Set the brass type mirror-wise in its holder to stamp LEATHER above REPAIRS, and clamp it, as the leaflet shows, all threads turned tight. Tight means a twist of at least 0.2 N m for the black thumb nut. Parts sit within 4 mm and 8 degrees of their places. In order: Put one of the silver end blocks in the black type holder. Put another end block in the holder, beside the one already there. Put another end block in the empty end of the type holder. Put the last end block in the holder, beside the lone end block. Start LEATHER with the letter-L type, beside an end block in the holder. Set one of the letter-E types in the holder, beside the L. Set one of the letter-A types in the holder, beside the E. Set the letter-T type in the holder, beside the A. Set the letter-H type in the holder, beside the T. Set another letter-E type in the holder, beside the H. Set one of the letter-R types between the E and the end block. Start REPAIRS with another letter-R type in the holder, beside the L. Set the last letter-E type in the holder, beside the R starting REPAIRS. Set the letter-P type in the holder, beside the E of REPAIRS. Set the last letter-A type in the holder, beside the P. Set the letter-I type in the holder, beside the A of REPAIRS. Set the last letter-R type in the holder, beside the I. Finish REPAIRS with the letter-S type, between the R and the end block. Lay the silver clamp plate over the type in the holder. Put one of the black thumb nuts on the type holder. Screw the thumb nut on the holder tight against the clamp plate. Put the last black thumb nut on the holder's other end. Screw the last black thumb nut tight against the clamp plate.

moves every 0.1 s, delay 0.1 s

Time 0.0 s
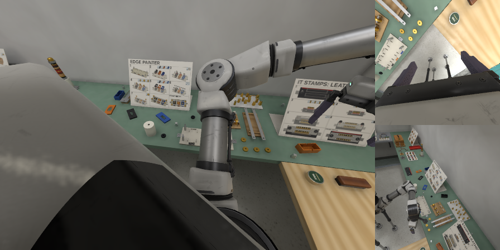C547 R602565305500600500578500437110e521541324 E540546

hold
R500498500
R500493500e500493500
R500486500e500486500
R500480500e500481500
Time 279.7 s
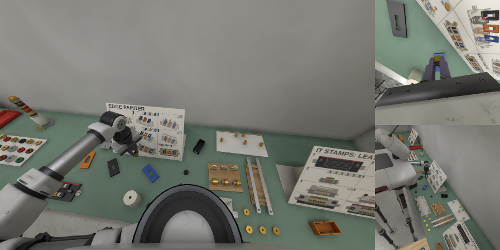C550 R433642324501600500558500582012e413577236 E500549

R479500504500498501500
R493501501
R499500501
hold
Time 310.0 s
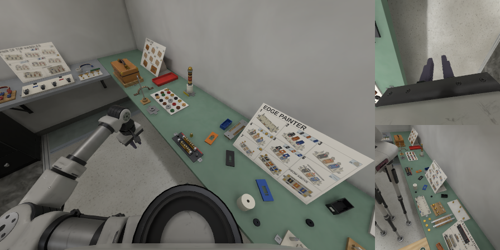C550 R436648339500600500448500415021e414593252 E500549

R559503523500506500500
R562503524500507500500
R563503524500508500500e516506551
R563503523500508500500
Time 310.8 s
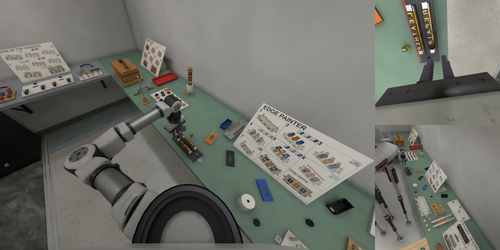C550 R488651360499600500430499428021e427595294 E500549

R555509521500506500500
R537517514500504500500e527512525
R517523507501503499500e514516509
R504517502
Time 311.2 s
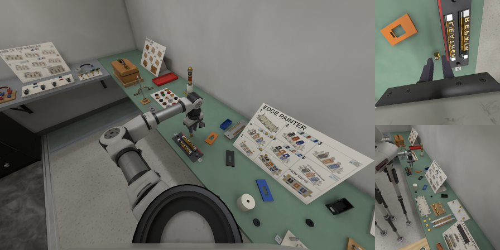C550 R510655369499600500424499435021e441597311 E500549

R500506500
R500501500500500500500
R500500500
hold
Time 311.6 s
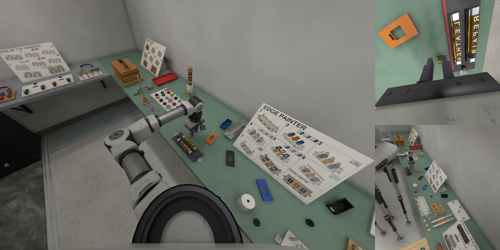C550 R511659370500600500423500436021e443599311 E500549

hold
hold
hold
R491504508500501500500
R483508515500502500500
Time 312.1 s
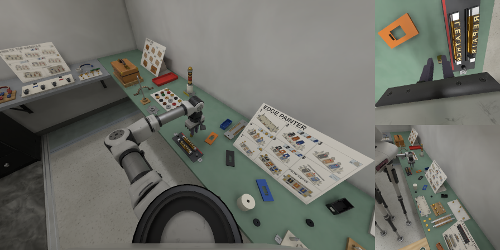C550 R511659370500600500423500436021e443599311 E500549

R487510511
R496511504
R500511501
R500510500
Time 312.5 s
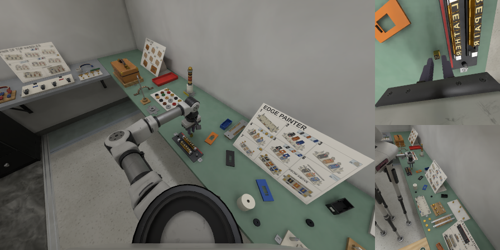C550 R506664374500600500422500437021e442600311 E500549

R499508500
R500505500
hold
hold
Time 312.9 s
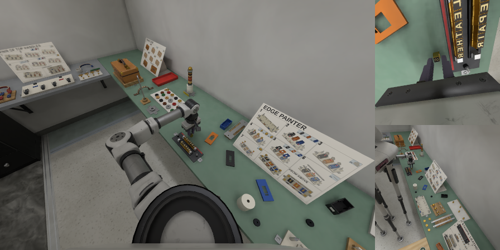C550 R506667374500600500422500437021e443602310 E500549

R500500500500500500479
hold
hold
hold
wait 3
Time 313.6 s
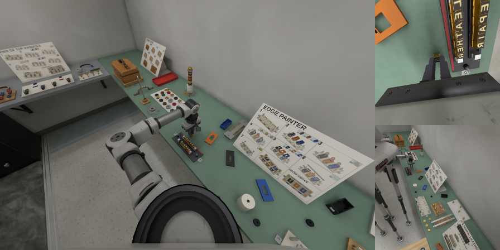C550 R506667374500600500422500437012e443602310 E500549

hold
R500484500
R498469499
R490465492
R482471483500499500500
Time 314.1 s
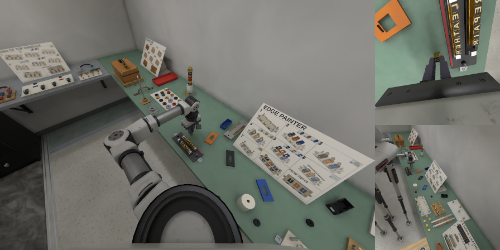C550 R506660373500600500422500437012e442599310 E500549

R472486475
R467501471500499500500
R471509475499499500500
R480510483
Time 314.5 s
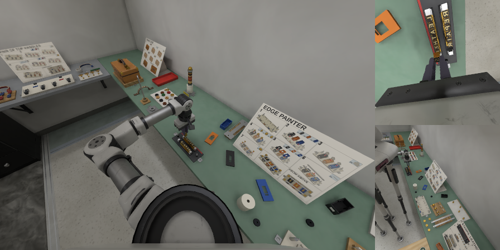C550 R495654363500600501423501436012e431596300 E500549

R491506491
hold
R500500500
hold
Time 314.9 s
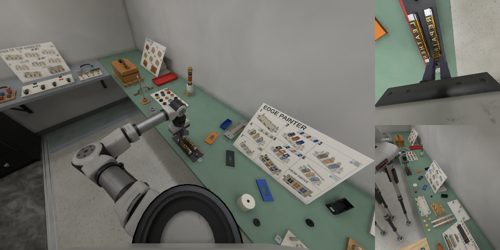C550 R490656359500600500423500436012e428597294 E500549

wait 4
R498502501
R496503501500499500500
R497503501
R499502500
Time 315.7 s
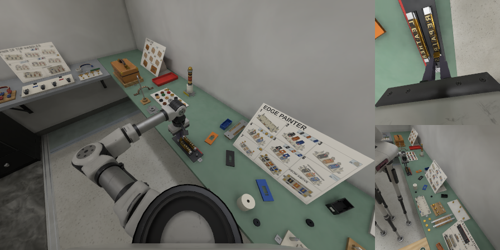C550 R489657359500600500424500435012e428597293 E500549

R500503500
R500505500
R500506500
R500506500
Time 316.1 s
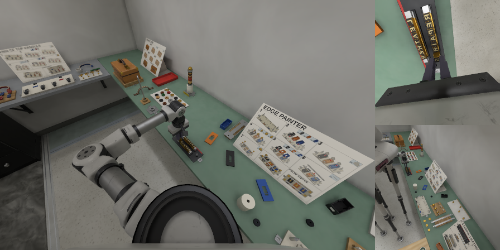C550 R489659359500600500424500435012e428598293 E500549

R500504500
hold
hold
hold
R500504500
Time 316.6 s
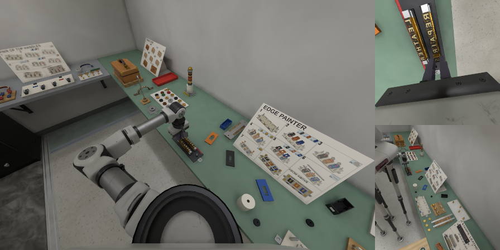C550 R489660359500600500424500435012e428599293 E500549

R500508500
R500509500
R500508500
R500507500
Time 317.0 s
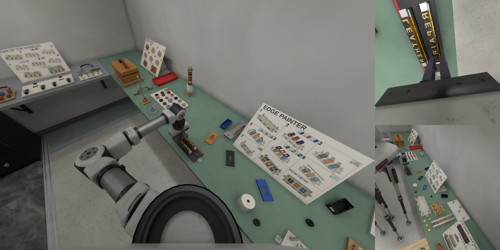C550 R489664359500600500424500435012e428600293 E500549

R500506500e501507498
hold
hold
hold
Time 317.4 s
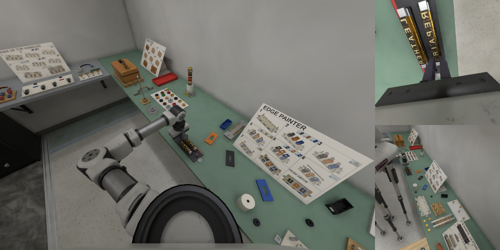C550 R489665359500600500424500435012e428602293 E500549

R500501500
R500500500500500500510
R500500500500500500509
hold
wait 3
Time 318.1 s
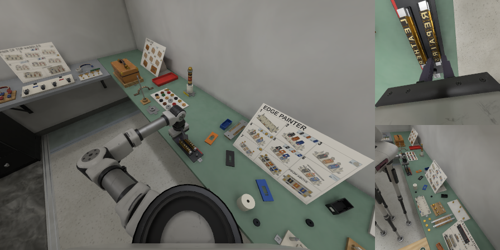C550 R489665359500600500424500435021e428602293 E500549

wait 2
R501481500500503500540
R506465502500506500540
R526467509500512500540
R547478517500519500540
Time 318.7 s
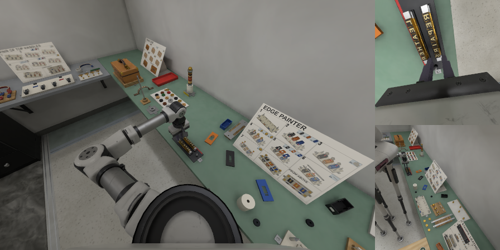C550 R490658359500600500421500439029e428598294 E500549

R558489522500523500532
R560496522500526500500
R561498522500528500500
R562499522501530500500e551498539
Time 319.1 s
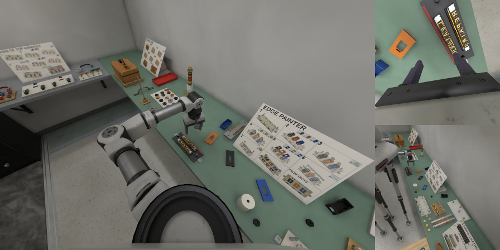C550 R513651368500600500405500468075e442593313 E500549

R562499523501531500500
R562499522500531499500
R561499522500531499500
R561499523501531500500
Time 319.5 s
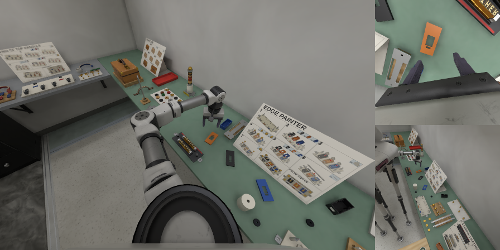C550 R540651379500600499401500514075e466591328 E500549

R561499523501529500500
R561499523501527499500
R560499523501524499500
R556499521501520500500
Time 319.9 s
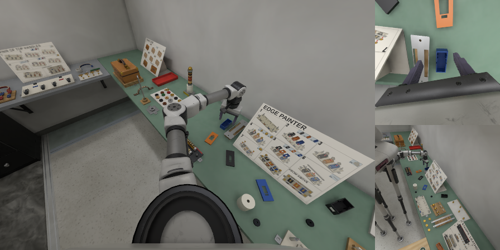C550 R567650389500600499417501555075e494588336 E500549

R546500517501515500500
R533500513501509500500
R516500508501504500500
hold
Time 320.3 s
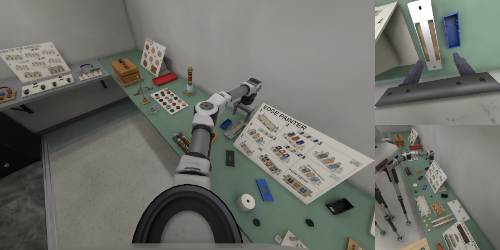C550 R587650396500600499432501573075e522586335 E500549

R499501502
hold
hold
hold
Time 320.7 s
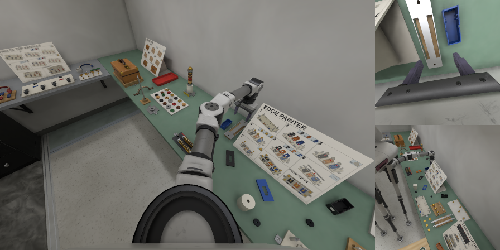C550 R589650397500600500433500574075e524586335 E500549

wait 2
R498503494497501503496
R495507487494501507500
R494513484492501509500
R494520485492501509500
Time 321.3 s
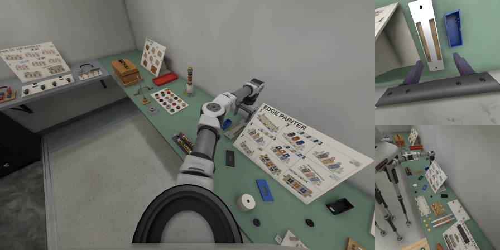C550 R588651394495600495433500575075e526587334 E500549

R495528485492502509500
R495531486493502509500
R497524491496501506500
R499515497
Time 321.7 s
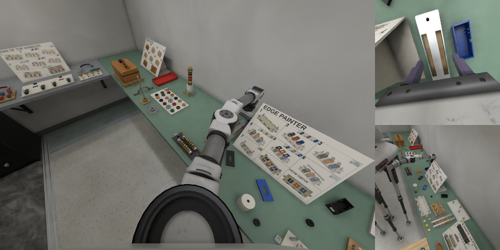C550 R585662388482597484435501576071e539592329 E500549

R499511500
R500511500
R501508500
R500504500
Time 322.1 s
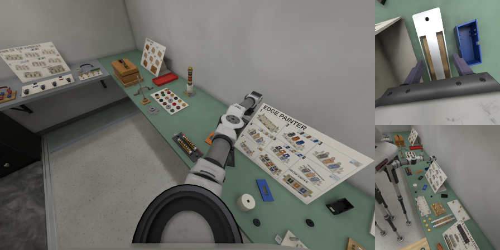C550 R585668387480596483435500576071e543595326 E500549

hold
R500501500
hold
R500500500500500500460
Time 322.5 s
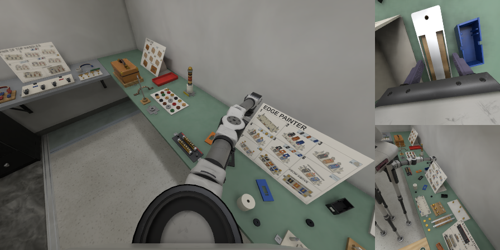C550 R585669387480596483435500576071e544596326 E500549

R500500500500500500460
R500500500500500500460
R500500500500500500460
R500500500500500500460
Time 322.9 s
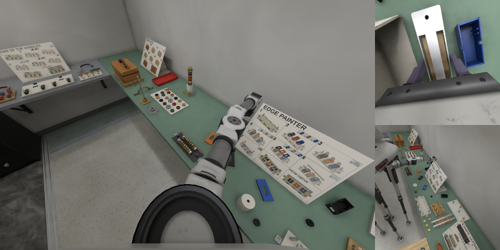C550 R585669387480596483435500576058e544596326 E500549

R500500500500500500490
R500500500500500500490
R500500500500500500490
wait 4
R495484504500501500500
R489470507500503500500
R478468506500507500500
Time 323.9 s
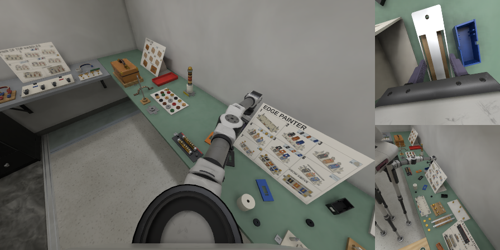C550 R583665388480596483436500577057e541595327 E500549

R468475502500511500500
R459479500500514500500
R450482497499519500500
R443485492499525500500e427494507
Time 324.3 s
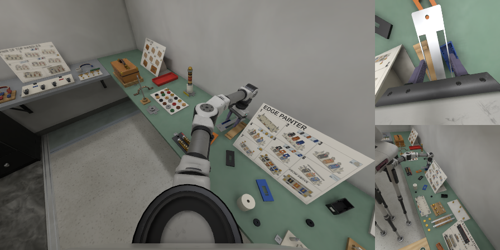C550 R569655389477597488452499588057e519589335 E500549

R440490486500529500500
R441493482500532500500
R442496477499534501500
R444498474499534501500
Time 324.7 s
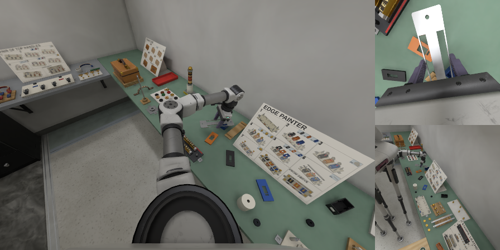C550 R543651382474597500495499600057e486585336 E500549

R445499473499534501500
R446500472499533500500
R448504469500531500500
R450507468500528500500
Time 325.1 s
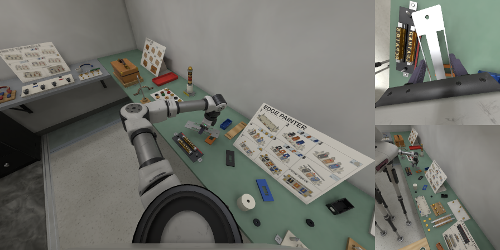C550 R519652369477596512544500590057e457581325 E500549

R454512467500524501500e449498458
R461516469500520501500
R475521479499514500500
R488521490499509500500
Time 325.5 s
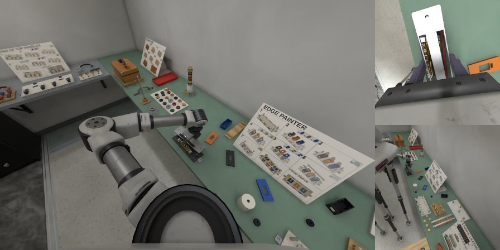C550 R501658355482596520572500569057e435579307 E500549

R496513496
hold
R500499500500500500500
hold
hold
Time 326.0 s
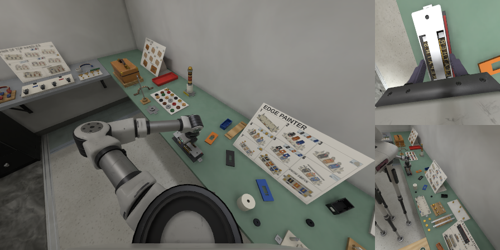C550 R499663354483597520576500565057e432581303 E500549

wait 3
R500500500
R500501501
R500502501
R500503501
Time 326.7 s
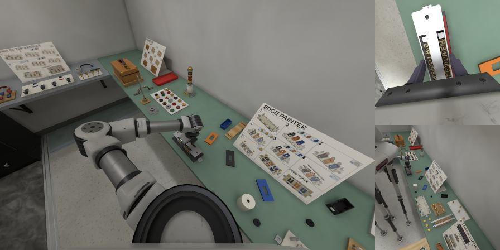C550 R499663354483597520576500565057e432581303 E500549

R500503500
R500503500
R500503500
R500503500
